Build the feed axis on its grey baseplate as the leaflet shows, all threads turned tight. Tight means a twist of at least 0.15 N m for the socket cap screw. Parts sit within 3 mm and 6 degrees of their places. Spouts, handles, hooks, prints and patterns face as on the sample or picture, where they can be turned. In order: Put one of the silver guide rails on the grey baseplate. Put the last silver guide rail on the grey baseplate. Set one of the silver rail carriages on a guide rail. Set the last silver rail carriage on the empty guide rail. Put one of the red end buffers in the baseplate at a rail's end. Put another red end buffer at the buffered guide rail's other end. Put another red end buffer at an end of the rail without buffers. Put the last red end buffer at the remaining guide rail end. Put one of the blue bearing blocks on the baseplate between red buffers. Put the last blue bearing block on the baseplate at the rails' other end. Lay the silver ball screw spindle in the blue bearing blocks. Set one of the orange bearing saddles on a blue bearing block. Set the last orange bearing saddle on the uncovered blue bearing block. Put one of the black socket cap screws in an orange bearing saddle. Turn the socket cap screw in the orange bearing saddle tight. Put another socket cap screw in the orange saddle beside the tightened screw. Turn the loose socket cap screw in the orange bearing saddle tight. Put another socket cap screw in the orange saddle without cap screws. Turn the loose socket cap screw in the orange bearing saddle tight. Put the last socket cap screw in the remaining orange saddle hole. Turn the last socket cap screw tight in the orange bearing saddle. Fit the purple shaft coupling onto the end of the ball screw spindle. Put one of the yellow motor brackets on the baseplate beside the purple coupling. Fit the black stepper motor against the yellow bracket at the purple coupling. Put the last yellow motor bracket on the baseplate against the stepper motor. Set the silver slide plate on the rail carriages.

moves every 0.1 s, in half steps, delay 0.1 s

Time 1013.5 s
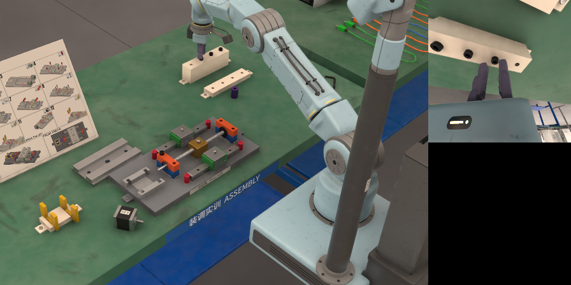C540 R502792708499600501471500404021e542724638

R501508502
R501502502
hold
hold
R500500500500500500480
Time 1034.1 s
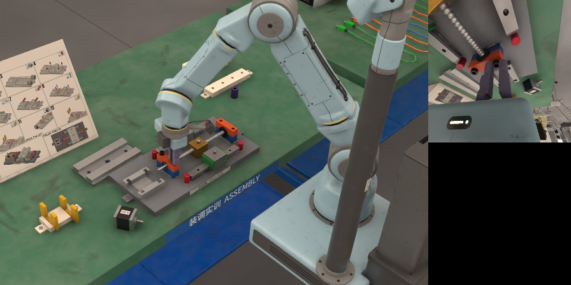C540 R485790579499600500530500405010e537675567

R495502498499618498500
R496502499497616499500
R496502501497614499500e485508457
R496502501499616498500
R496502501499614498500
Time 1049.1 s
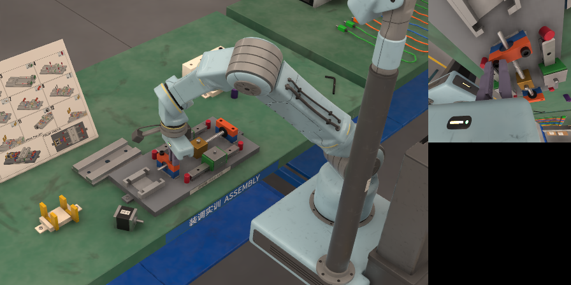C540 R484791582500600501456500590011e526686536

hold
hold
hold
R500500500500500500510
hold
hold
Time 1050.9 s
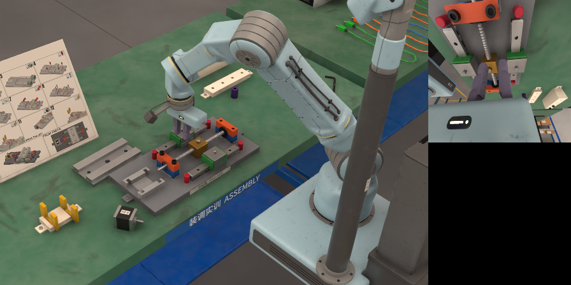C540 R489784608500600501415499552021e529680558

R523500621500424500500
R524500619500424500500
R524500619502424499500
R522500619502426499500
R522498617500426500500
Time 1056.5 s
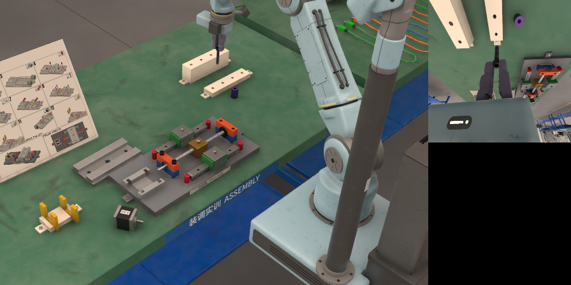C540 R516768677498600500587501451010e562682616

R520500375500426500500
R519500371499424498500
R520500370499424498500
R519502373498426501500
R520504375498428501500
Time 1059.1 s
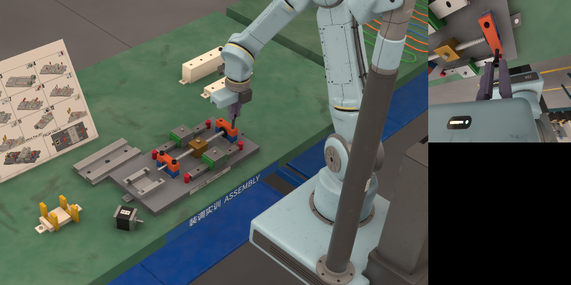C540 R525782620500600500580500560010e572667595

R500510500
R500510500
R500510500
R500510500
R500508500
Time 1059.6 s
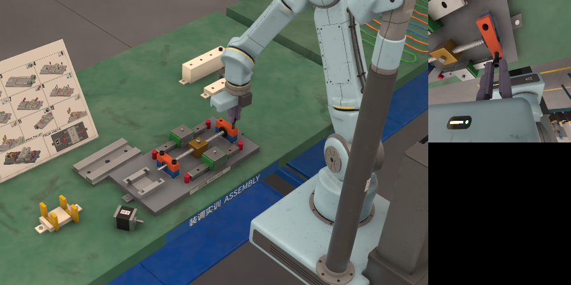C540 R525784620500600500580500560010e571668597

R500508500
R500510500
R500510500
R500510500
R500510500
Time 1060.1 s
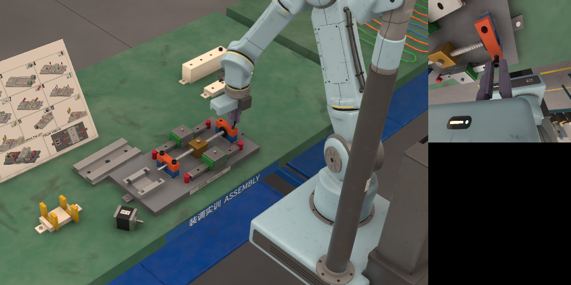C540 R525787620500600500580500560010e569669599

R500510500
R500510500
R500508500
hold
R500500500
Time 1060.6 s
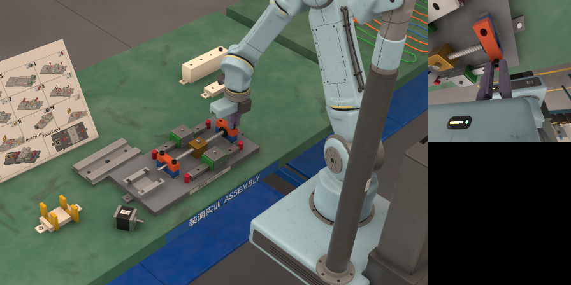C540 R525789620500600500580500560010e568670600

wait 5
R500500500500532500500
R502500499501566502500
R501500497501590502500
R501500497500606500500
R499500496500612500500
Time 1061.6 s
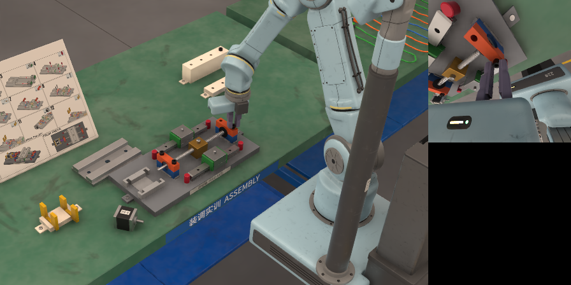C540 R526789619499600500598501521010e566670597

R499500496500614500500
R497500497500616500500
R497500497500614500500e473498471
R495500498500612500500
R495500498500612500500
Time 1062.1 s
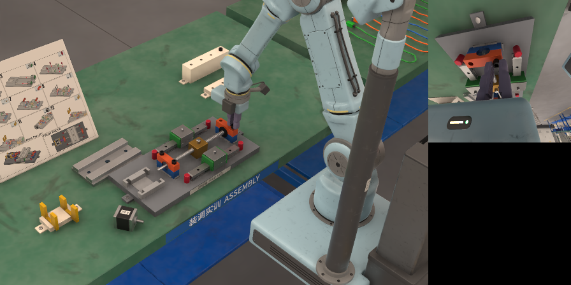C540 R525789618499600500564500423010e560669590

R496500499500612500500
R494500500500610500500
R494500502500612500500
R494500502498614501500e471506472
R495500504498616501500
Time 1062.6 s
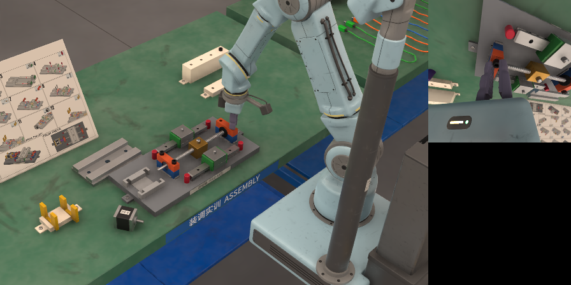C540 R524789618500600500463500407010e553669583

R495502504500612500500
R496502506500614500500
R498502505498612501500
R498502505498612501500
R499502504498612501500
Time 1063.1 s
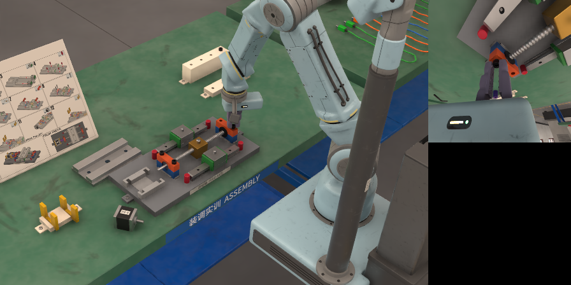C540 R523789619500600501400500491010e545672576

R499502504500614500500e459520468
R501502504498614501500
R501502504498612501500
R501502504498612501500
R501502502500598500500
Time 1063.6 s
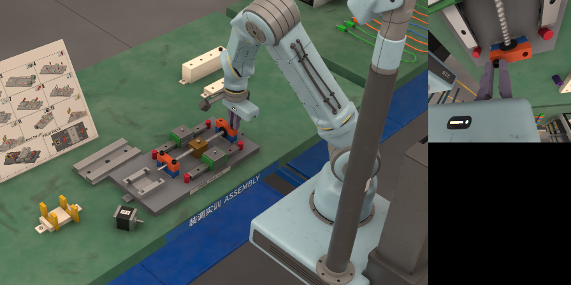C540 R524789620500600500445500583010e535676567

R501502502500576500510
R499502503500544500508
R499504503500510500500
R499504503500468500500
R497504503500434500500
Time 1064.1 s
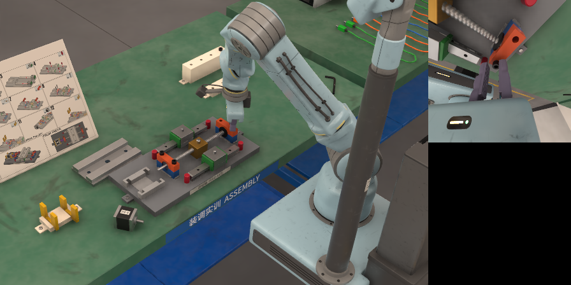C540 R524790621500600501496499600019e530680564

R496500499500408500500e531480527
R494500496500392500500
R494500496500386500500
R496500495500386500500
R497498491500382500500
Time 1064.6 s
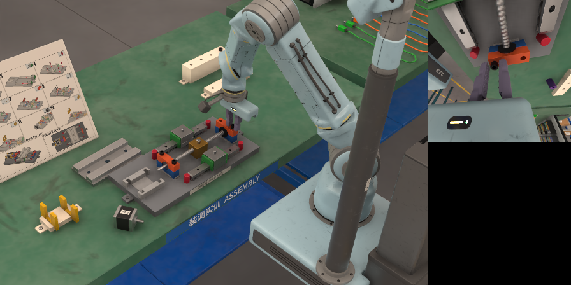C540 R523790621500600500423500564019e537675570

R497500491500384500500
R499500492501386502500
R502500493501384502500
R506498492502386499500
R504498492502384499500
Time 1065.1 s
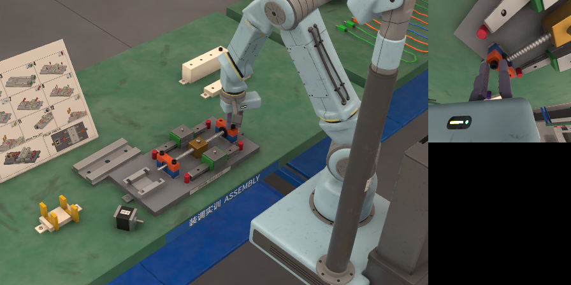C540 R523790618499600500414499448019e549670580

R507500495500388500500
R508500497501384502500
R509500497501386502500
R510500499500386500500
R508500504500384500500e522498520
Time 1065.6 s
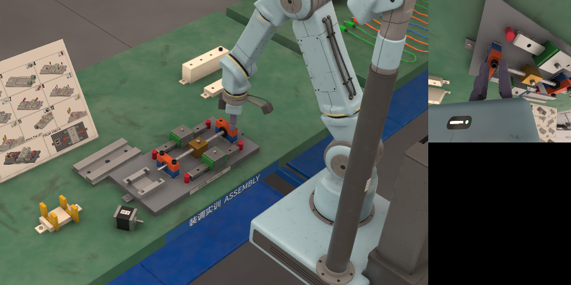C540 R524790617499600500496500400019e556669586

R508498504501384502500
R506498504503382501500
R507500508503386501500
R505500507500386500500
R503500508500384500500
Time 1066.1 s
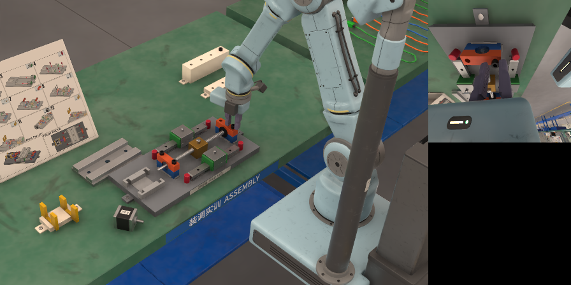C540 R526790618499600500593501463019e564669594

R499500509500386500500
R499500509500388500500
R498500507500402500500
R497500503500424500482
R496502499500456500500
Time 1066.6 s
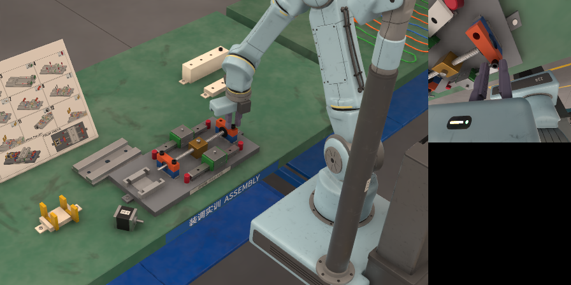C540 R526789620499600499585501553019e569670600

Re506504513
hold
hold
hold
hold
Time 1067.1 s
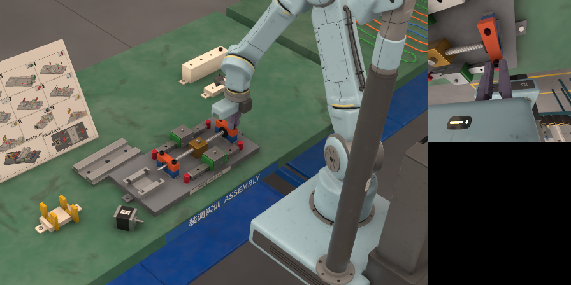C540 R525789620499600499572501569011e570671603

R502502499500532500500
R501502497500566500500
R501502497500592500500
R501502496500610500500
R501502496500616500500
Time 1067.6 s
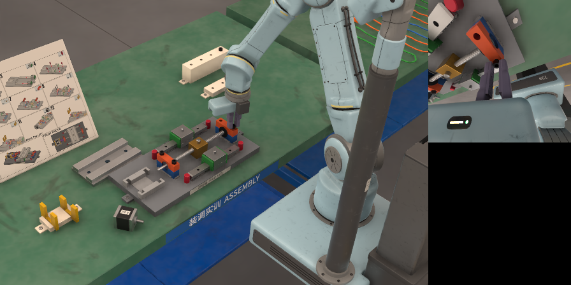C540 R526789619499600500598501522010e567670598

R498502494500618500500
R498502494500618500500
R496502495498616501500
R494502496498616501500
R495502498500618500500
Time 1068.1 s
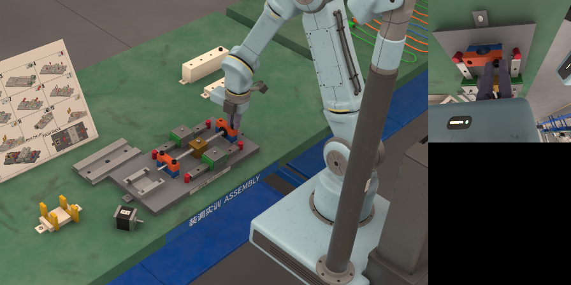C540 R525790618499600500562501422010e561669591

R493502498499616498500e467502471
R493502498497618499500
R492502501498616501500
R492502503500616500500
R492502503500614500500
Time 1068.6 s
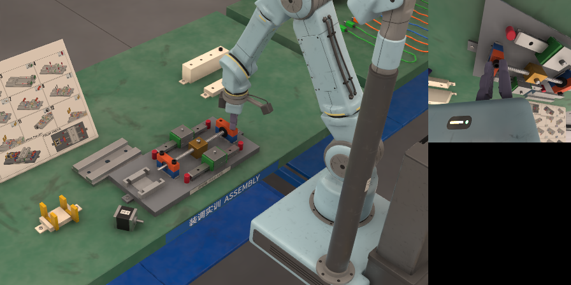C540 R524790618499600500457500410010e553669584

R495502504498614501500
R495502504498618501500e465510472
R496504506498618501500
R498504505498616501500
R498504505498616501500
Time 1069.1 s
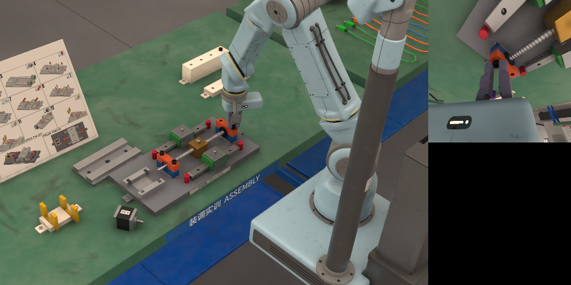C540 R523790619500600500400500497010e545672577

R500504506498620501500
R500504506498618501500
R501504504499616498500
R501504504500614500500e455526463
R503504503500600500500
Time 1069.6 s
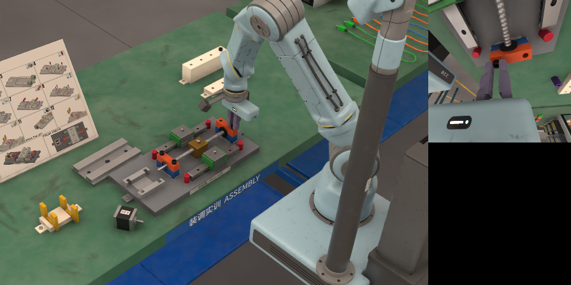C540 R524790620500600500444500583010e538675570

R501504502500578500510
R501504502500546500508
R499504503500510500500
R497504503500470500500
R495502504501434502500
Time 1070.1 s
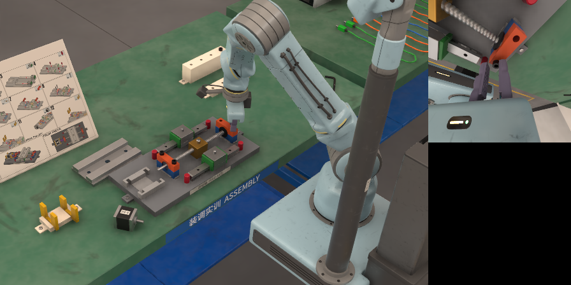C540 R525790621501600500496500600019e532679565

R492504503501408502500
R493502498500392500500
R494498494500384500500
R494498494501386502500
R495500493503386501500
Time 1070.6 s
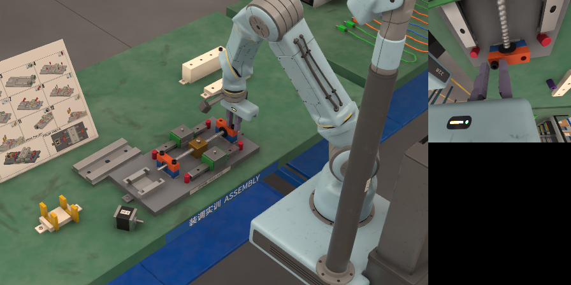C540 R523790620500600500416500555019e542673574

R499500492503382501500
R501500491500382500500
R502500493500386500500
R502498493503386501500
R506498492503386501500
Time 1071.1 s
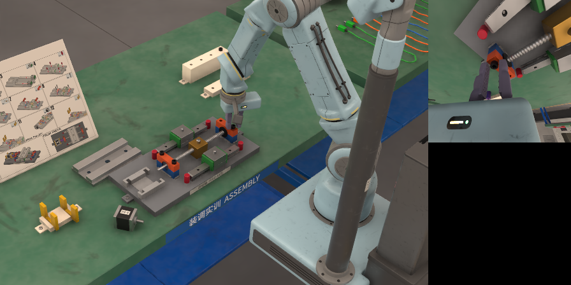C540 R522790618499600500409499458019e549671581

R506500494500388500500
R508500497500386500500
R508500499500382500500
R508500499503384501500
R509500501503384501500
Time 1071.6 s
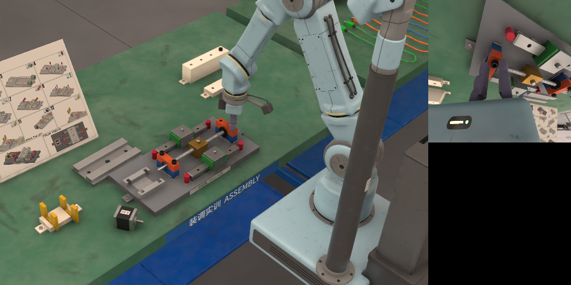C540 R524790617499600499496499400019e557669587

R510500503500386500500
R506500506500384500500e521500524
R505500507501386502500
R505500507501384502500
R503500509500384500500
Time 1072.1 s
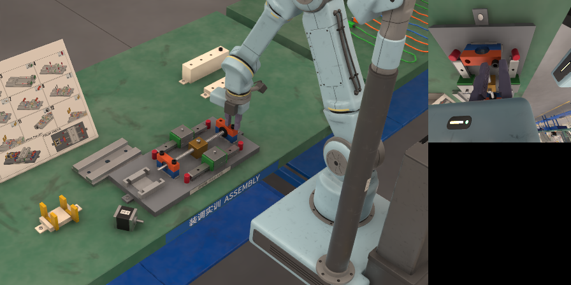C540 R526790618499600499588501452019e563669594

R501500508502386499500
R498500507503388501500
R498500507500400500500
R496500506500424500482
R496500499500456500500
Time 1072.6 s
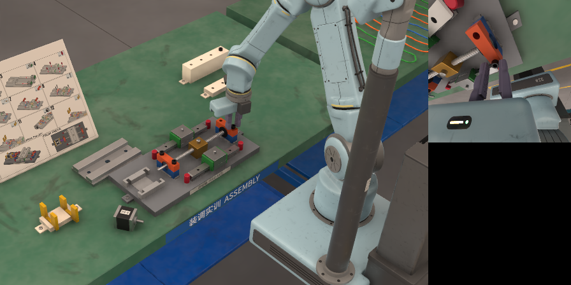C540 R526790620499600500580501559019e571671603

R497500497
hold
hold
hold
hold
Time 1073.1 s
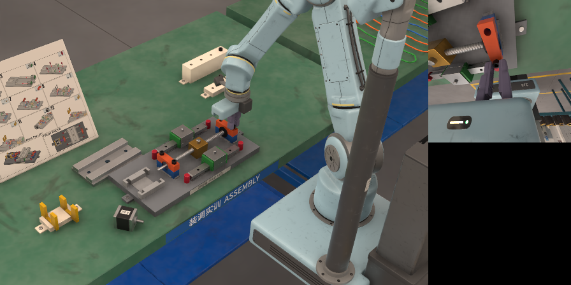C540 R525790620499600500573501569010e571671604

R500500500500532500500
R501502497500566500500
R501502496500590500500
R501502496498608501500
R500502494498616501500e472494467
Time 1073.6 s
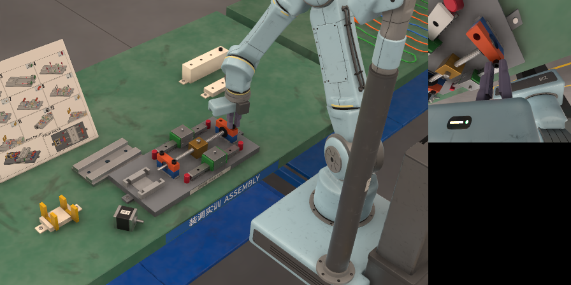C540 R525790619499600500595501532010e568670601

R498502494499618498500
R498502494499616498500
R496502495500614500500
R494502496500614500500
R494502496498616501500
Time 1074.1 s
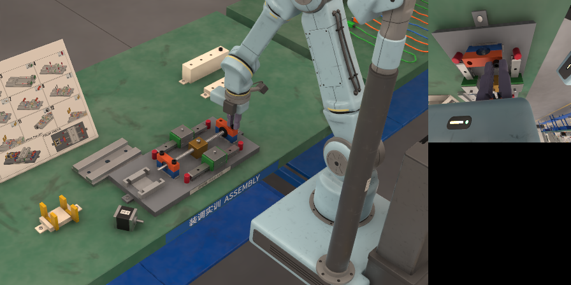C540 R525790618499600500570501429010e561669592

R493502498498616501500
R493502498499614498500
R492502501499616498500
R492502501498616501500
R492502503498618501500e469508473
